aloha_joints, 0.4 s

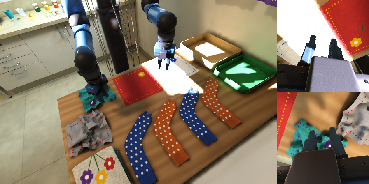R joints 6 18 75 0 -94 -48, 545 -264 95, -1 0 -100, 68 -74 0, 30. L joints -16 19 82 0 -101 -26, 537 88 141, 0 0 -100, -67 -74 0, 30. Torso joints 804. Base. Camera 992 -231 601, -60 21 -77, 42 90 -8
[-0.274, 0.338, 1.431, -0.002, -1.766, -0.459, 0.32, 0.102, 0.318, 1.317, -0.001, -1.640, -0.844, 0.32, 0.804, 0.000, 0.000, 0.000]

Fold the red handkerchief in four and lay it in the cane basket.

[-0.290, 0.373, 1.293, -0.002, -1.666, -0.724, 0.32, 0.022, 0.335, 1.257, -0.004, -1.591, -1.056, 0.32, 0.804, 0.000, 0.000, 0.000]
